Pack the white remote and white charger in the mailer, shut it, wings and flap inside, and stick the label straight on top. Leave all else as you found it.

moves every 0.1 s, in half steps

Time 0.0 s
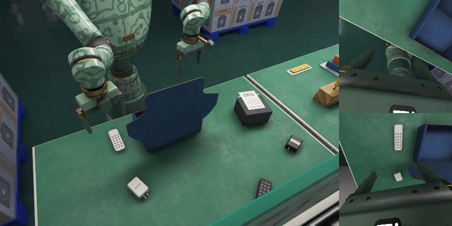C547 R448632363500600501575500566110e435605428 L520639449501600501425501434110e535600517

hold
B501501498
B505503492
L500500500 B511505485
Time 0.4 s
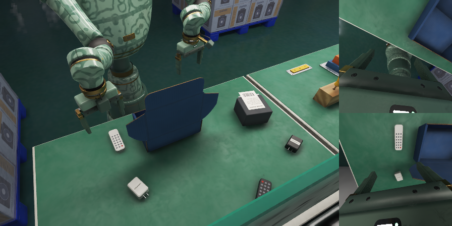C547 R447632363500600501576500565110e435605428 L520639447501600500424501436110e536600516

B517507478
B521509472
R500500500 B524511466
B526512463
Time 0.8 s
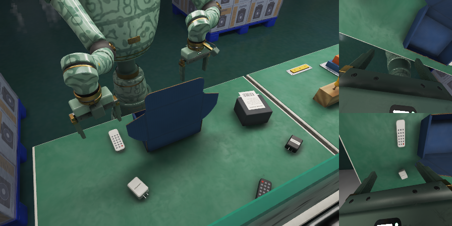C547 R444632357500600501581500558110e437605424 L525639435501600501418501442110e545600503

B527512462
B527512463
B525511465
B523510468
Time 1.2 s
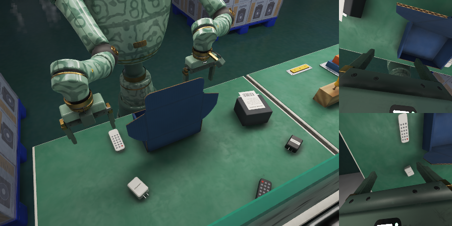C547 R440633351500600501587500549110e440605418 L528639419501600501413501452110e556600485

B519508474
B514506480
B509504488
hold
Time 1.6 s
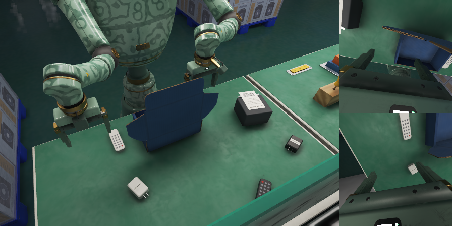C547 R438633348500600501590500544110e442605415 L529639412501600501410501456110e561600474

hold
hold
hold
hold
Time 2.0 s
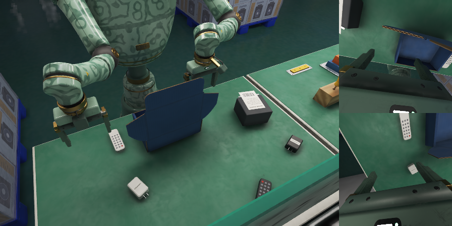C547 R438632348500600501590500545110e442605414 L529639412501600500410501456110e561600474

hold
R496498500500500502500
R488494497497498506500
R481488492494494513500
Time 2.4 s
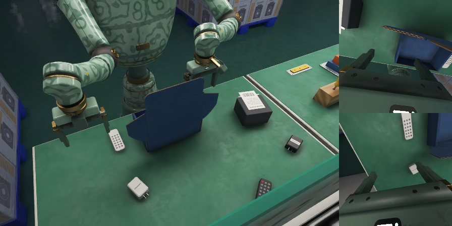C547 R436632348497600500589503545110e441605414 L529639412501600501410501456110e561600474

R471482486494490519500e483504490
R460474481493488527500e475506487
R452468478490486535500e472506484
R445460475489484541500e468508484
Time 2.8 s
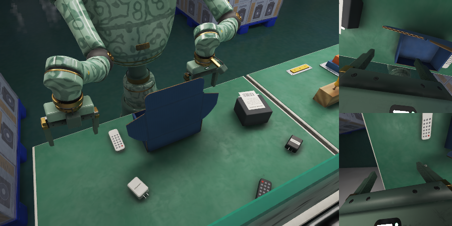C547 R429627344479598493583521552110e437606412 L529639412501600501410501456110e561600474

R441450473488480547500e464508481
R439438472489480555500e458508479
R439426474488480563500e452506478
R440416479489478571500e446506479
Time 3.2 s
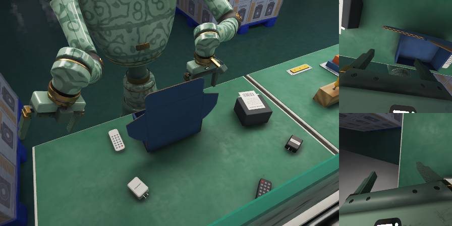C547 R415612338441578479555558560110e429608408 L529639412501600501410501456110e561600474

R448408483491480575500e440506481
R457400491492482582500e434504480
R470396498493484588500e432502480
R485394508494486594500e426500483
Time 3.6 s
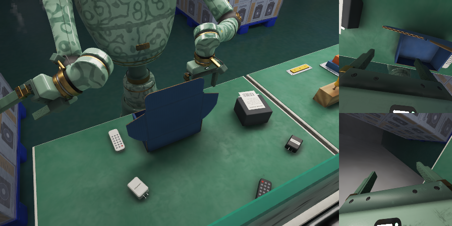C547 R407591336411529465502580560110e415608403 L529639412501600501410501456110e561600474

R502400520494490596500e421496484
R518408532494492600500e417492486
R531422546491498606500e411488489
R537436561484504611500e401480488
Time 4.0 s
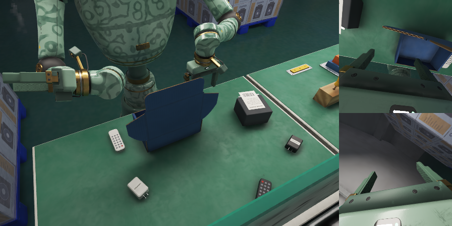C547 R411574342413469461451567556110e398607401 L529639412501600501410501456110e561600474

R533452573474512616500e387468488
R519470577460516616500e378454491
R503484577446516612500e376438495
R494492578432510607500e384422496
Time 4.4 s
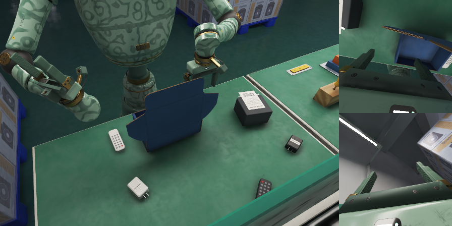C547 R416567358465408485417523551110e374598399 L529639412501600500410501456110e561600474

R503500591421506603500e398412495
R519516609409504598500e418412494
R533538623401500583500e443422491
R536564629391496563500e463434489
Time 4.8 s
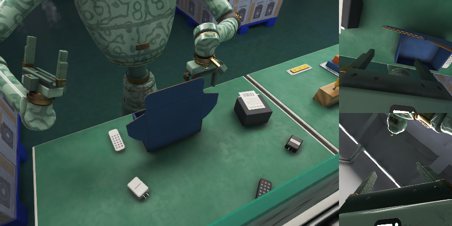C547 R420572383535422552413494550110e356580398 L529639412501600501410501456110e561600474

R529590624386492544500e477444487
R513610606380488528500e486450486
R495622576377482513500e492454485
R481626540381474501500e496456485
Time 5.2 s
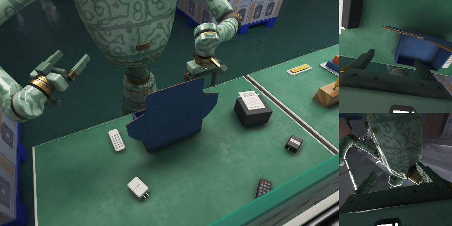C547 R421596402536494593409517537110e352570395 L529639412501600501410501456110e561600474

R473622505386468496500e495462489
R467614472388464492500e495466493
R467600444397462489500e492468497
R467580423407460489500e494472497
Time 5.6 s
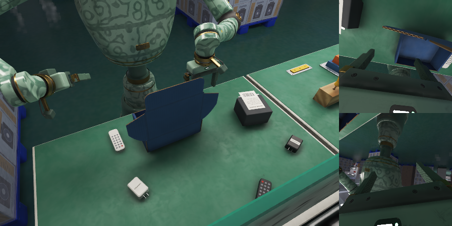C547 R415619395515561577407535490110e351563393 L529639412501600501410501456110e561600474

R473558410414460491500e492472499
R479538405422462492500e492474501
R485522406430462493500e494478501
R489508412438464494500e494484503
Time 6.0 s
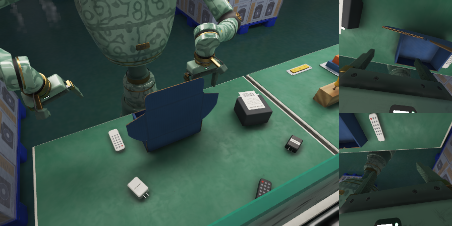C547 R410626375503593537418523448110e350558393 L529639412501600501410501456110e561600474

R493498423446468495500e494484503
R498492431454472498500e494488503
R501488442464478500500e498488500
R501488456472482499500
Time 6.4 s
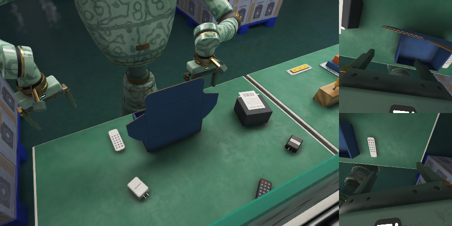C547 R410625361500600507430505429110e349555394 L529639412501600500410501456110e561600474

R500492470480488500500
R500496486490494501500
R500496496496498500500
hold
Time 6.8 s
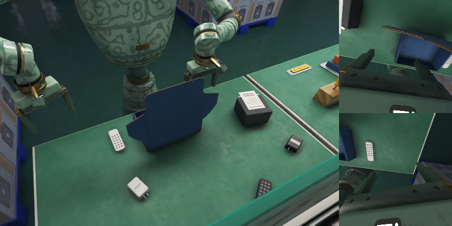C547 R410623358500600500433500425110e349554394 L529639412501600501410501456110e561600474

R500500500
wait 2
R500498502 L500498500
Re498504500 Le506502497
Re498510500 Le511504493
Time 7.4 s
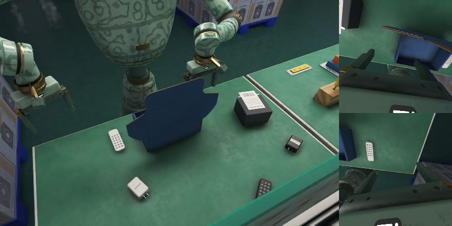C547 R410624358500600500433500426110e349554394 L529639412501600500410501456110e562600474

R500498500e498514500 L500498502e513508492
Re498518500 Le516508488
Re496522500 Le518508486
Re496524500 Le520508484
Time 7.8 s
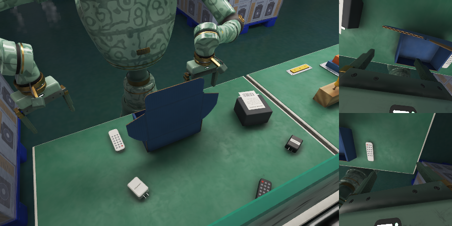C547 R410624358500600500433500426110e348558394 L529639412501600500410501456110e565602472

Re496526500 Le522508483
Re496530500 Le525508481
Re498532498 Le525508479
Re498532498 Le525506479
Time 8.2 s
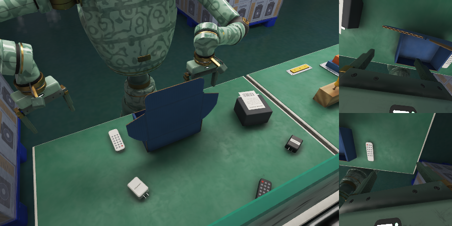C547 R410623358500600500433500426110e347564394 L529639412501600500410501456110e570604468

Re498532498 Le523506479
Re499532496 Le523506479
Re500534496 Le523506479
Re500536496 Le521504478
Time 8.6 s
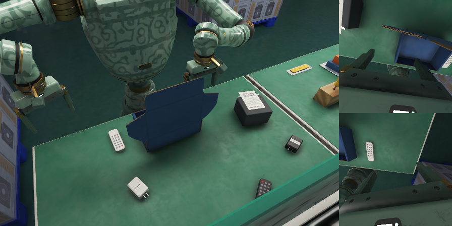C547 R410623358500600500433500426110e347571394 L529639412501600500410501456110e574605463

Re501534494 Le519504480
Re503530494 L500500502e517504480
Re503528494 Le514504484
Re503524494 Le512502485
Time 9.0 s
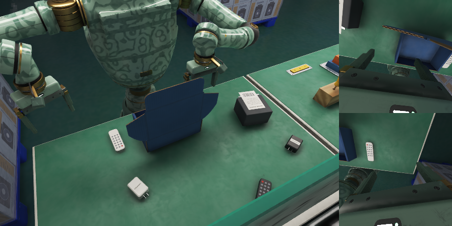C547 R410623358500600500433500426110e347578393 L529639412501600500410501456110e578606459

R500502500e503518494 L500500500e507502489
Re502514496 Le505502493
hold
hold
